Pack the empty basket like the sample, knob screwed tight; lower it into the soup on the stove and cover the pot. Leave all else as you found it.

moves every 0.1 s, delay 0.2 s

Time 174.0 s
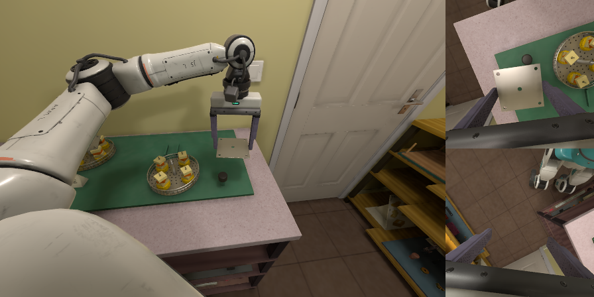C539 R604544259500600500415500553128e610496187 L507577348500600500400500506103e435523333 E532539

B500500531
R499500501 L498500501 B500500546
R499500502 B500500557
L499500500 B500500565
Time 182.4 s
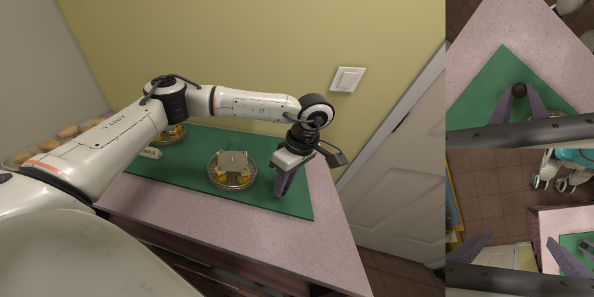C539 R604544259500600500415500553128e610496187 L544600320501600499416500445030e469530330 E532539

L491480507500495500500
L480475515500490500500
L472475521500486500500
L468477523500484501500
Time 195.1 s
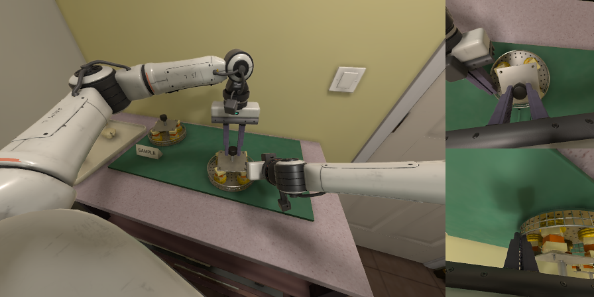C539 R529601352494565576400500492003e583520258 L507584347500600500404500527029e434526333 E532539

L500500501500554500500
L500500501500542500500
L500500501500520500500
hold
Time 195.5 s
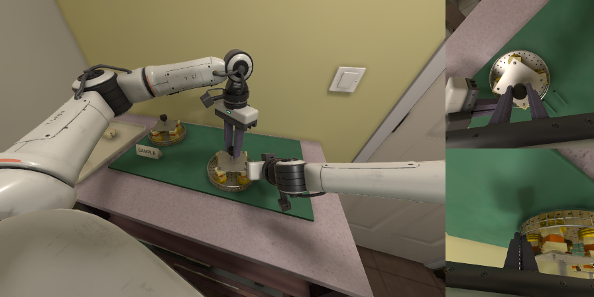C539 R529601352494565576400500492003e583520258 L507584348500600500453500588029e434528334 E532539

hold
L500500501500499500510
Le499495499
hold
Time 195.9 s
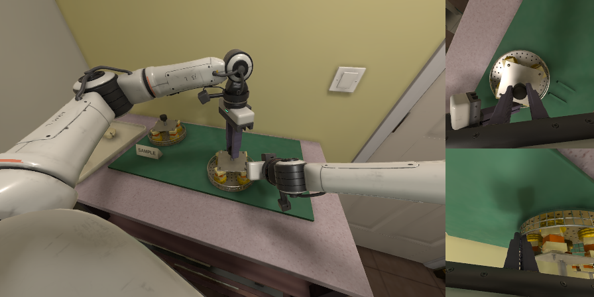C539 R529601352494565576400500492003e583520258 L507584348500600500462500592029e434528334 E532539

hold
hold
hold
L501500499500496500500
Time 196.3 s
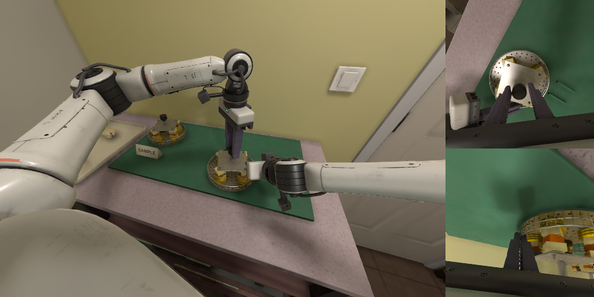C539 R529601352494565576400500492003e583520258 L507584348500600500461500592039e434527333 E532539

L501500499500477500500
L501499500500457500500
L500499500500448500500
L500500500500446500500
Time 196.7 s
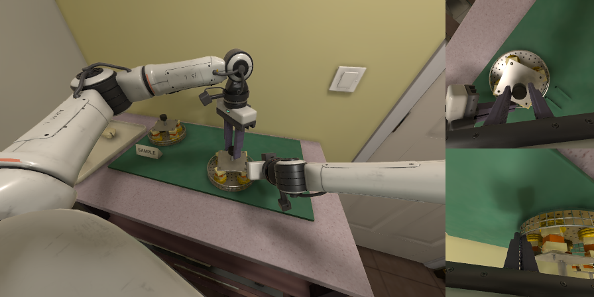C539 R530601352494565576400500492003e583520258 L507583348500600500433500574039e434527333 E532539

L500500500500446500500
L500500500500446500500
L500500499500446500500e498495499
L500500499500446499500
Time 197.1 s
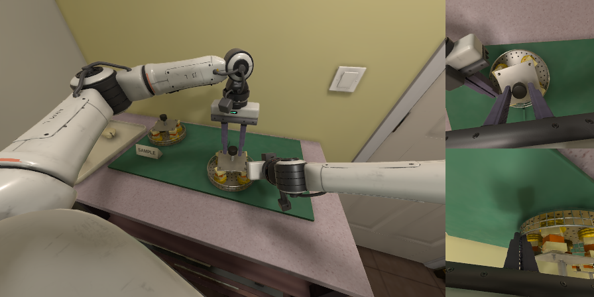C539 R529601352494565576400500492003e583520258 L507583348500600500400500501039e434526333 E532539

L500500500500446499500
L500500500500446500500
L500500500500446500500e500494499
L500500499500446500500
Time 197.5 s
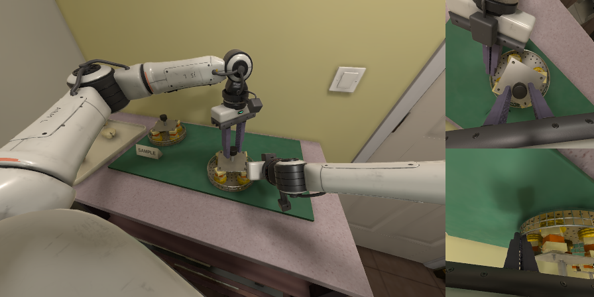C539 R530601352494565576400500492003e583520258 L507584348500600500432500427039e434525333 E532539

L500499500500446500500
L501499500500446500500
L501500500500446500500
L500500499500447500500
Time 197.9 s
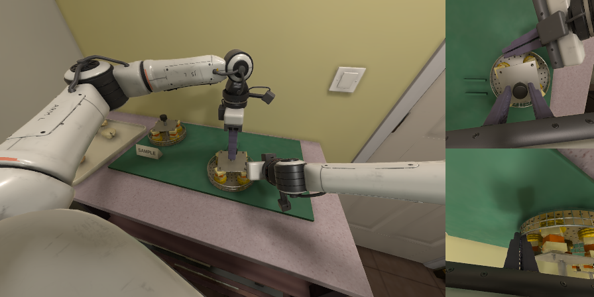C539 R530602352494565576400500492003e583520258 L507584348500600500507500400039e434523333 E532539

L500500499500447499500e497493498
L500500500500446500500
L500499500500446500500
L500500500500446500500
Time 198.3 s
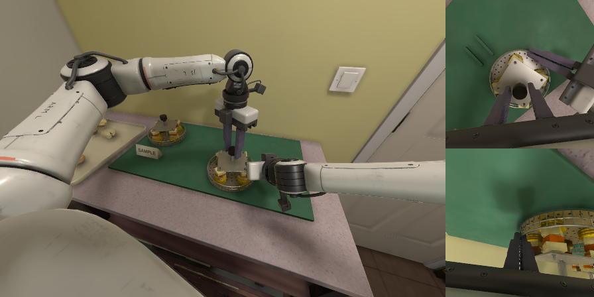C539 R530601352494565576400500492003e583520258 L507584348500600500578500437039e434521332 E532539

L500500500500446500500
L500500500500446500500
L500500500500446500500
L500500500500446500500e500493498
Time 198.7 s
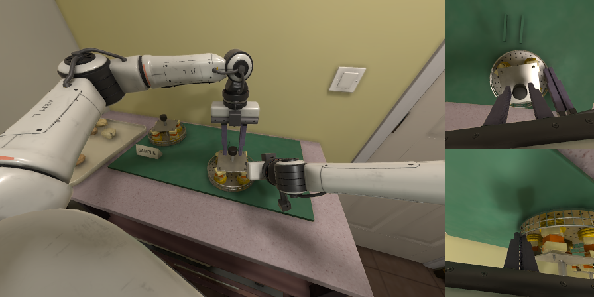C539 R530601352494565576400500492003e583520258 L507584348500600500599500515039e434520332 E532539

L500500500500446500500
L500499499500446500500
L500500499500446500500
L500500500500450500500
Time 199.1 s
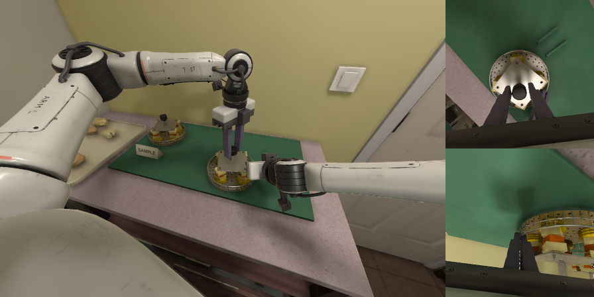C539 R530601352494565576400500492003e583520258 L507584348500600500556500583039e433517331 E532539

L500500500500469500500
hold
hold
L500500500500500500500
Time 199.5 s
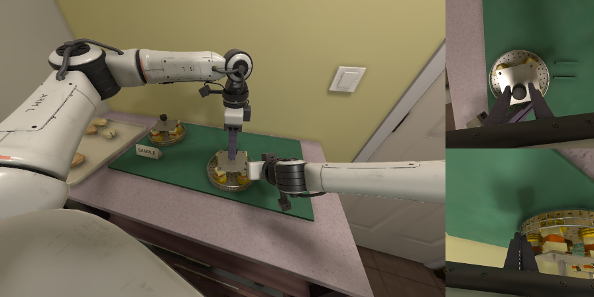C539 R530601352494565576400500492003e583520258 L507584348500600500511500599039e433516331 E532539

hold
L500500500500500500478
hold
hold
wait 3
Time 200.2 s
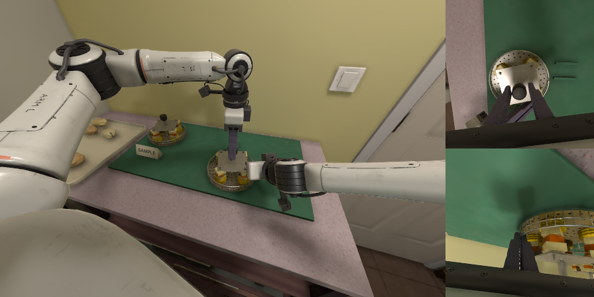C539 R530601352494565576400500492003e583520258 L507584348500600500511500599030e433516331 E532539

L501500501500504500500
L501500501500523500500
L501500501500543500500e501502501
L500500501500552500500
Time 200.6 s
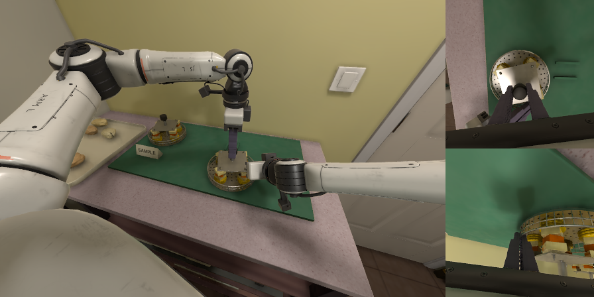C539 R530601352494565576400500492003e583520258 L507584348500600500518500598030e434517331 E532539

L500500500500554500500
L500500500500555500500
L500500500500554500500
L500500500500554500500e501500500
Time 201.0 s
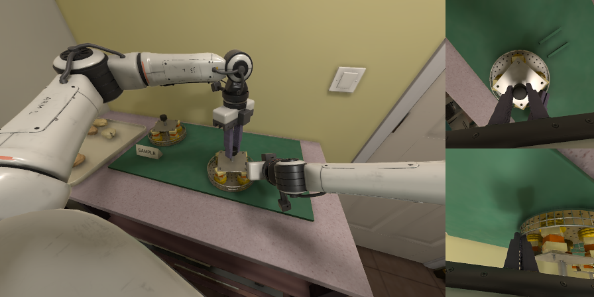C539 R530602352494565576400500492003e583521258 L507584348500600500576500565030e433519332 E532539

L500500500500554500500
L500500500501554500500
L499500500501554500500
L499500500500554500500
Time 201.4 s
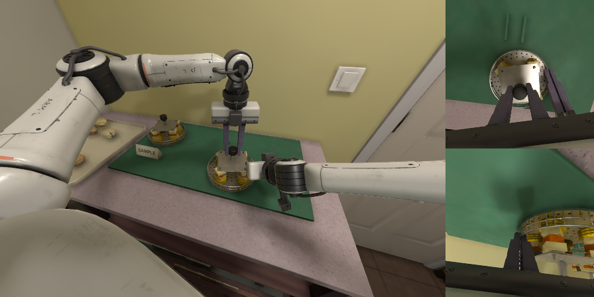C539 R530601352494565576400500492003e583520258 L507584348500600500598500478030e434520332 E532539

L499500500500554500500
L499500500501554500500
L499500500501554500500
L499500501500554500500e499501500
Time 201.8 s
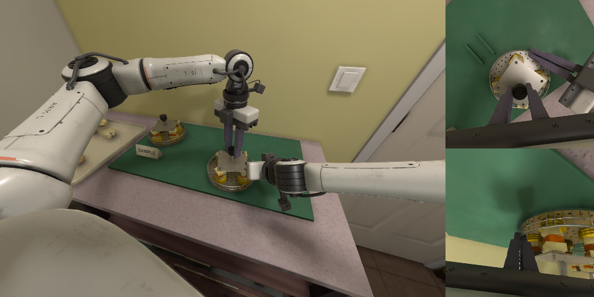C539 R529601352494565576400500492003e583520258 L507584348500600500550500413030e434523333 E532539

L499500501500554500500
L499500501500554500500
L499500501500554500500
L499500501500554499500
